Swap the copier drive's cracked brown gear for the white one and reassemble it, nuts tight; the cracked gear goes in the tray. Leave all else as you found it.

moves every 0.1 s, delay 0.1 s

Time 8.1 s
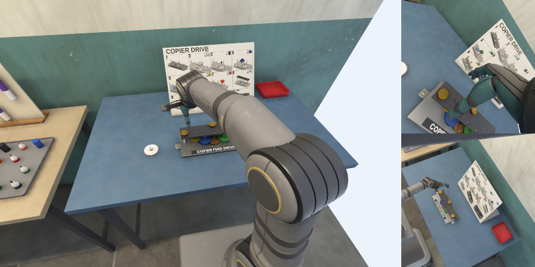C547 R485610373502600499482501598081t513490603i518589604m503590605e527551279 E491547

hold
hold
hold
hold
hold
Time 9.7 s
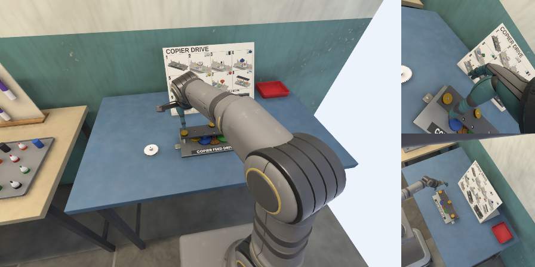C547 R483610373500600500482500598081t513490603i518589604m504590605e527551279 E491547

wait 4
R500504500500514500500t500505501i500492501m500494500
R500508500500529500500t500511501i500486501m500489500
R500511500500542500500t500512501i500486501m500488500
R500510501501546500500t500512500i500489500m500488500
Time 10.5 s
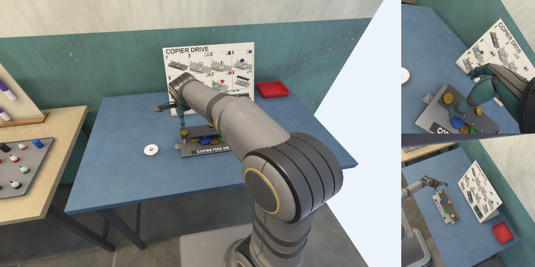C547 R483611373500600499493501600076t513494604i520581606m505584605e525551280 E491547

R501509501501547500500t500511500i500489500m500488500
R500509501501547500500t500512500i500490500m500488500e476512523
R501509500500547500500t500506500i500496500m500493500
R501509500500547500500t500504500i500496500m500495500
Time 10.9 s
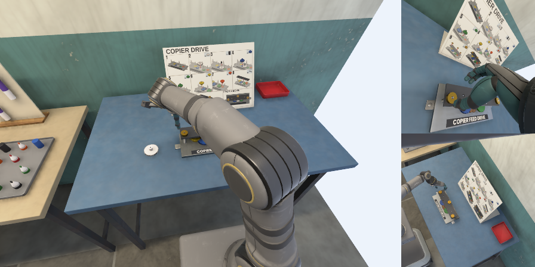C547 R483614373500600500544500590047t513509605i520567606m505569605e519554285 E491547

R501508500500546500500t500503500m500496500
R500508500500546500500t500503500m500497500
R500509500500546500500t500506499i500496499m500497499
R500510500500546500500t501520496i499490498m500490497
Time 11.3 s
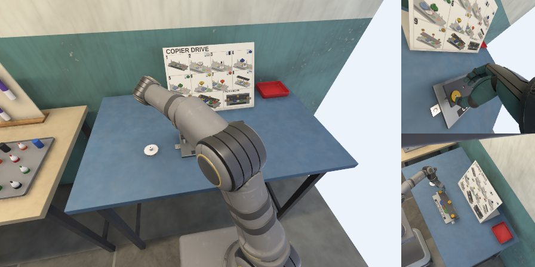C547 R483617373500600500584500555037t513513605i520563606m505563605e510560294 E491547

R500511499499546500500t500501500i500501500m500501500
R501511499499543500500m500503501
R501508500499530500500
hold
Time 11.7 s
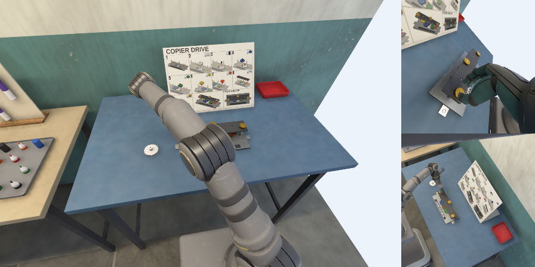C547 R483621372500600500600500505029t513520604i520561605m505561605e502571304 E491547

R501501500500505500500
hold
hold
hold
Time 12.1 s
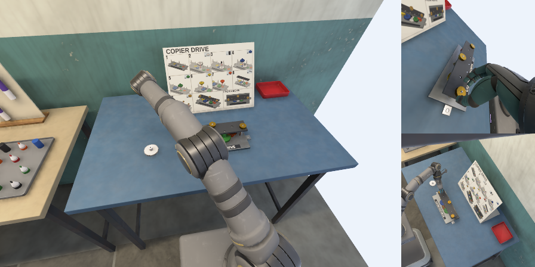C547 R483622372500600500600500491035t513516604i520563605m505563605e500575307 E491547

R501500499
R502501498
R503502496
R504502495
R503504495
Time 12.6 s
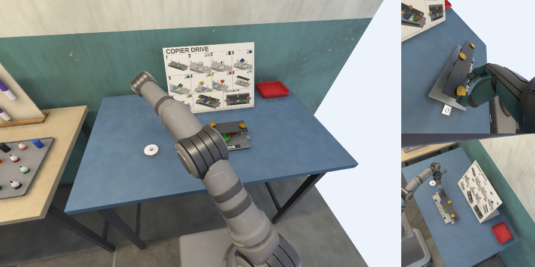C547 R483622372500600500600500491035t513516604i520563605m505563605e501574306 E491547

R502505497
R501506499
R501507500
R501507501
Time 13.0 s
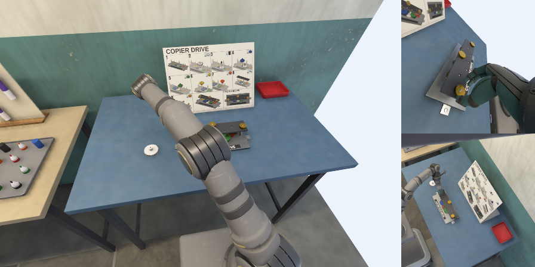C547 R484624371500600500600500491035t513516604i520563605m505563605e501573305 E491547

R501507501
R501507501
R501506500
R501506500
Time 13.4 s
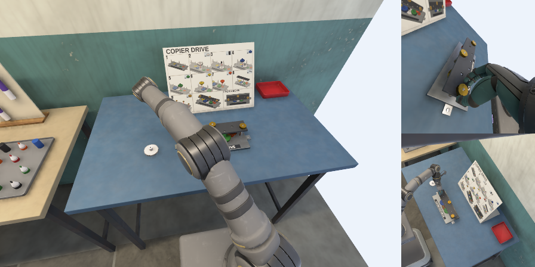C547 R484626371500600500600500491035t513516604i520563605m505563605e501573305 E491547

R501505500
R501499500
hold
hold
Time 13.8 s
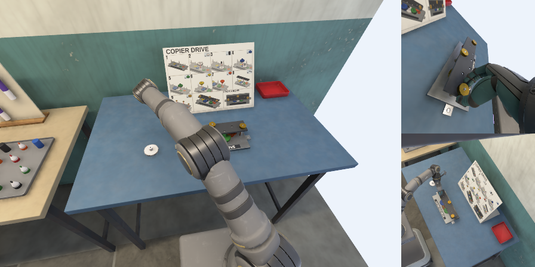C547 R484628371500600500600500491034t513516604i520563605m505563605e501573306 E491547

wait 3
R501500500500499500500t500503500i500498500m500498500
R501500500500498500500t500506500i500495500m500492500
R501500500500494500500i500495500m500495500
R500499500500490500500t500505500i500495500m500495500
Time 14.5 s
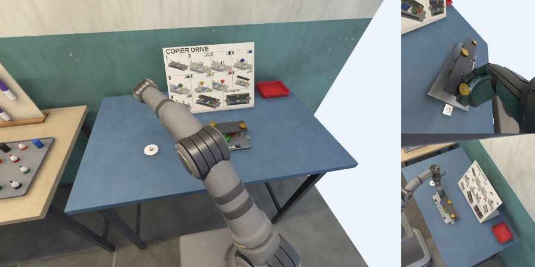C547 R484627371500600500600500492033t513517604i520562605m505562605e501573305 E491547

R500499500500483500500t500502500i500495500m500495500
R500500500500475500500t500500499i500499500m500499500
R501500500500459500500t500507498i500497499m500497499
R500500500500443500500t501515496i499494498m500495497
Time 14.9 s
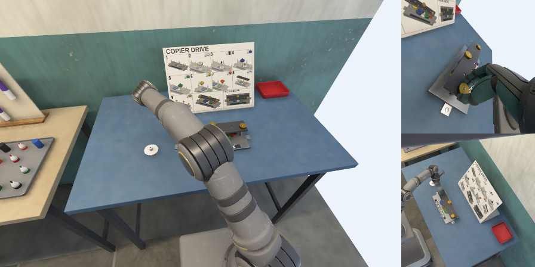C547 R484627371500600500600500508023t513521605i520557606m505556606e502569302 E491547

R501499499500432500500t501516496i499493498m500494497
R501499499500428500500t500512497i499495499m500495498
R501498500500427501500
R502498501500428501500t499513496i499493498m500495498
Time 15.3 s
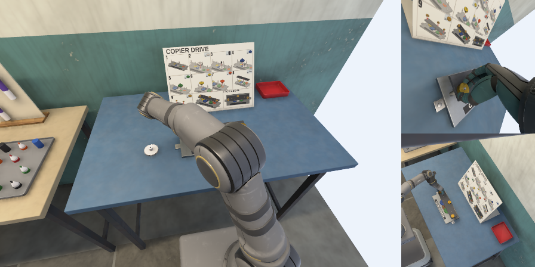C547 R484627371500600500571500570020t514523604i520557605m505555605e512558291 E491547

R501498502500433501500t500514496i499492498m500494498
R501498502500439501500t500516495i499491497m500493497
R500498503501444500500
R500498503501448500500t500517495i499490497m500491497
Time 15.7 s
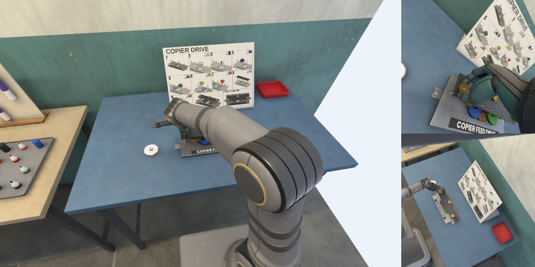C547 R484627371500600499501501600020t514524604i520557605m505556605e524552282 E491547

R500498503501450500500e518501510
R500498502501449500500t500513496i499493498m500494498
R500498501500444501500t500514496
R500498500500438501500t501516495i499492498m500494498e523512536
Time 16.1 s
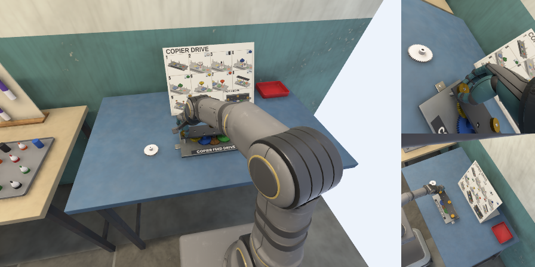C547 R484627371501600499447501585020t513523604i520556605m505555605e529552284 E491547

R500498500500433502500t501518494i499491498m500492497
R500499500500429502500
R501499500500427502500t500515495i499492498m500493497
R501499500500426501500t501517495
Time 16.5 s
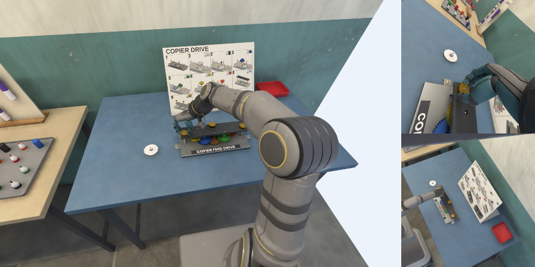C547 R484627371501600500407501538020t513523604i520556605m505555605e536557297 E491547

R500499499500426500500t501518494i499491497m500492497
R500500499500430500500
R500500499499450500500
hold
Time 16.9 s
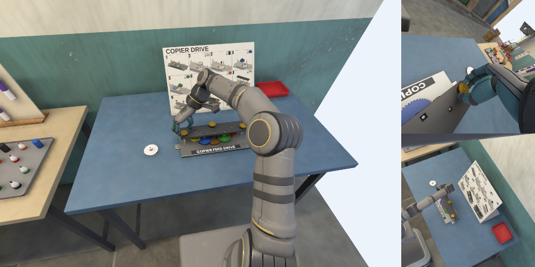C547 R484627371500600501410500456020t513523604i520556605m505555605e536572316 E491547

R501499499500491499500
Rt501515496i499493499m499494498
Rt501517495i499492498m499493497
Rt502518495m500492497
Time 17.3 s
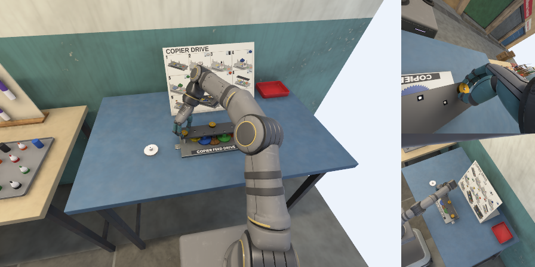C547 R484627371500600500429500429020t512523604i520556605m505555605e532577320 E491547

R501500499500502500500t501509498i499496499m500496499
R501499499500504500500t501500500i500500499m501500500
R501499499500512500500t500499500i500501500m500501500
R501499500500521500500t500499500i500502500m500502500
